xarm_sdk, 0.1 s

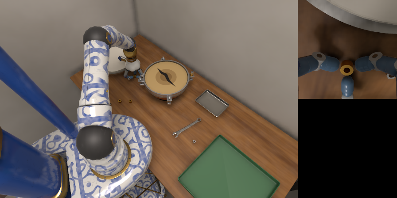R 296 503 767, -1 -1 -100, 99 16 -1, 25, tips 0 -21 133, 18 10 133, -17 10 133. Base. Camera 172 -254 1642, 14 54 -83, 93 -35 -7
arm.set_servo_cartesian([295.5, 503.4, 766.7, -179.2, 0.2, 99.4])
arm.set_gripper_position(149)
arm.move_thumb(0.0, -20.7, 132.7)
arm.move_index(17.6, 10.2, 132.6)
arm.move_middle(-17.4, 10.3, 132.7)
base.move(0.0, 0.0, 0.0)

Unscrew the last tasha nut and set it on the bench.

arm.set_servo_cartesian([296.1, 503.1, 774.7, -179.2, 0.2, 98.2])
arm.set_gripper_position(151)
arm.move_thumb(0.0, -20.9, 132.8)
arm.move_index(17.9, 10.5, 132.8)
arm.move_middle(-17.2, 10.1, 132.9)
